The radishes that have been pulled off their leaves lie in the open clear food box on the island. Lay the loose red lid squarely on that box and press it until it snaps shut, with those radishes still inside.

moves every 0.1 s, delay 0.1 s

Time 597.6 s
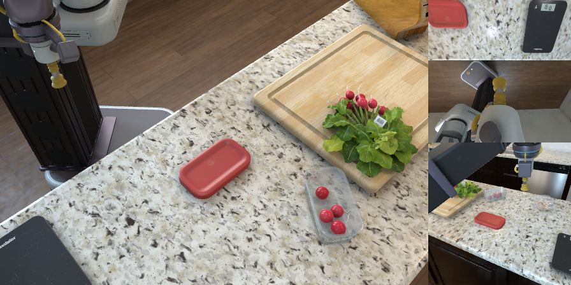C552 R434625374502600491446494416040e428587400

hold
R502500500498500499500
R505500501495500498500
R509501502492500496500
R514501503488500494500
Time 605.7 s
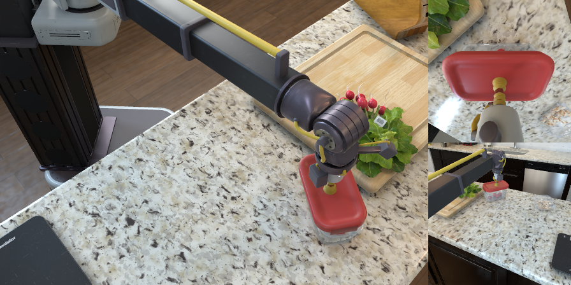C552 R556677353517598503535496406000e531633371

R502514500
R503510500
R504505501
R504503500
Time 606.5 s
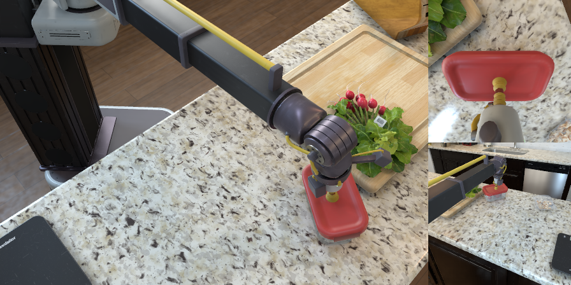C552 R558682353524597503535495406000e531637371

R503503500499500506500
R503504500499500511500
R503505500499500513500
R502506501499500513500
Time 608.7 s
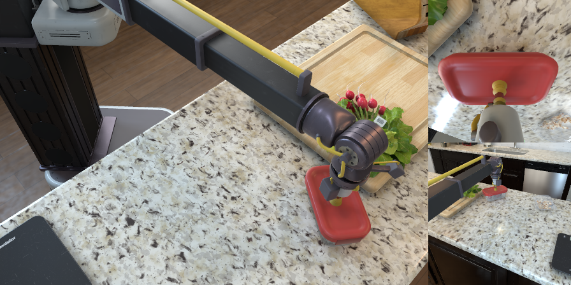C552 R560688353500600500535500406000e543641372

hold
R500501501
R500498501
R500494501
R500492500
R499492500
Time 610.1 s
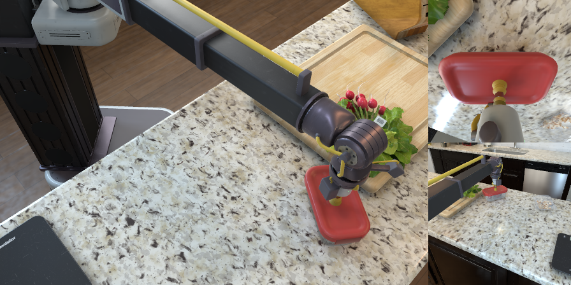C552 R560687353500600500535500406000e543640372

hold
R500502500500500500530
R500501500
R500498500
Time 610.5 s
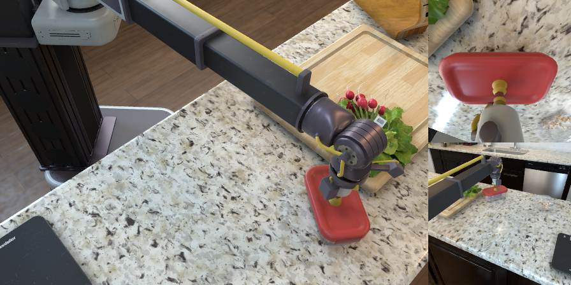C552 R560687353501600500535500406040e543640372

R500494500499500500500
R499486501497500498500
R498478503494500494500
R496469505489500490500
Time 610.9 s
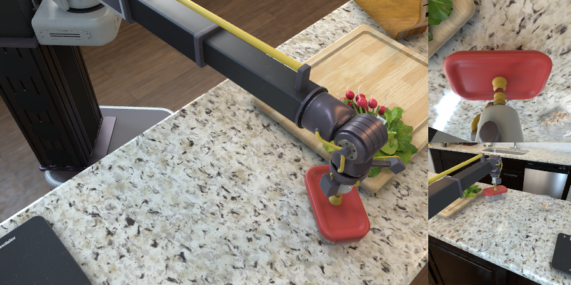C552 R560682354504600496535495407040e541636374

R495466507486500487500
R494465507484500486500
R494468507484500486500
R494470506484500486500
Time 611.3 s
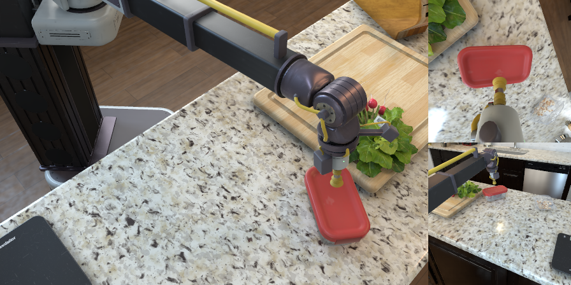C552 R558669356521595477532471410040e531626386

R494474507484500486500
R494478507484500486500
R494481507483500486500
R494486506484500486500
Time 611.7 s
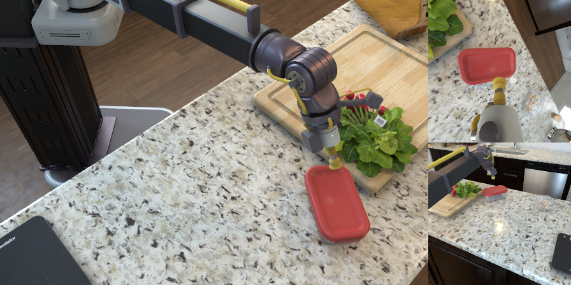C552 R555660359538582458524447419040e520624397

R495490506486500487500
R496493504489500490500
R497495503492500493500
hold
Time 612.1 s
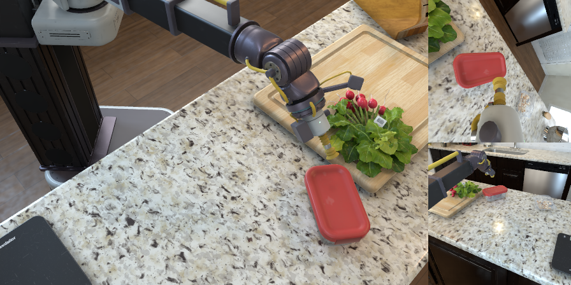C552 R554657360549568446516432428040e513627405

hold
hold
hold
hold
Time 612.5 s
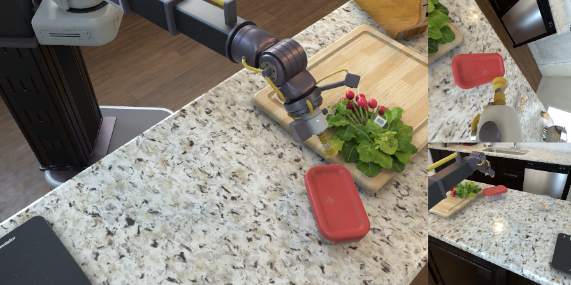C552 R553657361550567445515431429040e513628405

hold
hold
hold
hold
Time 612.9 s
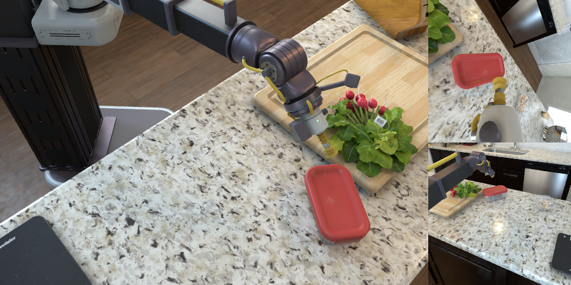C552 R553657361550567445515431429040e513628405

done
